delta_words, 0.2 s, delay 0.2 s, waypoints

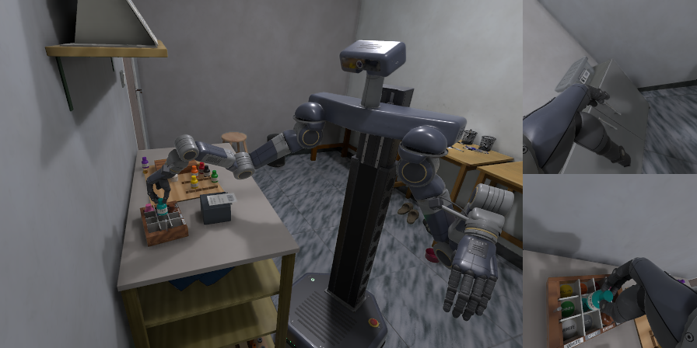R -352 546 886, 0 100 1, -98 0 19, 13, tips 16 32 124, 24 59 125, 6 60 125, -10 43 56, -22 42 51. L 444 509 452, -12 98 -16, 58 20 79, 96, tips 15 12 123, 21 -106 124, 4 -106 125, -13 -107 122, -28 -104 102. Base. Camera 680, 1 44 90, 100 -3 0

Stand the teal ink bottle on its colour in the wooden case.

R down 12 tipaway 0 close 12t502519494i498490496m500491496r500500500l501499501 L left 1 up 1 away 1 B500499500
